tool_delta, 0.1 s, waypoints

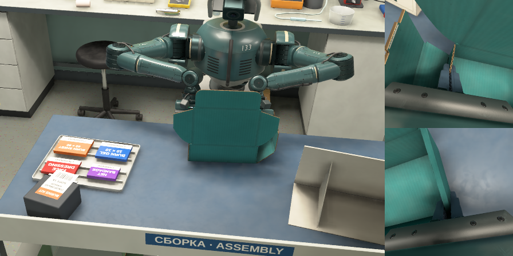R 25 976 1353, -1 96 -29, -100 1 8, 9. L 253 963 1288, -1 81 -59, -100 0 2, 2. Base. Camera 1013, 2 57 82, 100 -3 0

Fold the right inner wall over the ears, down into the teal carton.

R500497506497500503491 L497502502500499500498 B500500500
